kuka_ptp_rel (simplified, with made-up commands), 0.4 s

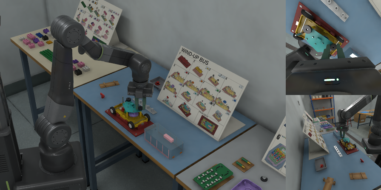R joints -24 22 96 0 61 137, 460 109 894, 0 0 -100, 93 -38 0, 21. Torso joints 337. Base. Camera 130 -1336 1980, 19 80 -57, 97 -23 0

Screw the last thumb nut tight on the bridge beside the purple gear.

PTP_REL {A1 0.00, A2 0.02, A3 -0.02, A4 -0.01, A5 -0.04, A6 1.53}
GRIP(35.7)
